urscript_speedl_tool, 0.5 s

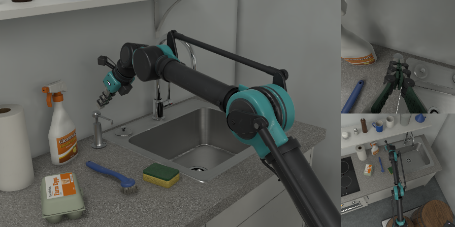R -238 484 1322, -52 73 44, 64 0 77, 0. Camera 1561, -1 37 93, 100 2 0

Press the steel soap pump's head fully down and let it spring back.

speedl(in_tool([0.014, 0.001, 0.020, 0.00, 0.00, 0.00]), a=5)
rq_move(255)
